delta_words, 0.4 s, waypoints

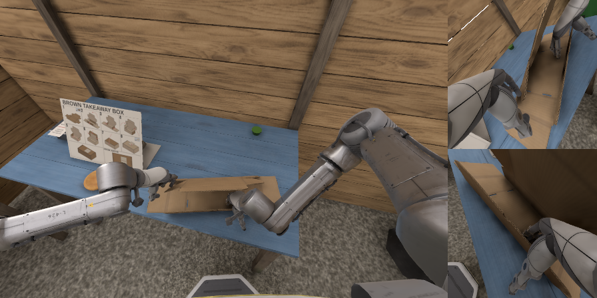R 46 734 278, 3 98 -19, -36 19 91, 104, tips 9 -10 133, 25 113 135, 6 111 135, -11 113 131. L -226 648 336, -3 100 -3, -65 -4 -76, 28, tips 15 -19 122, 17 -81 124, 7 -47 80, -10 -44 71. Base. Camera 765, 0 76 65, 100 0 0

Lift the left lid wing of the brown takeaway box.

R right 2 down 8 near 1 tipnear 2t500500500i500500500m502518497r500500500 L right 1 up 56 away 75 tipaway 4 ccw 9 tipright 3 close 1t501499500i500500500m500500500r500500500 B500500500
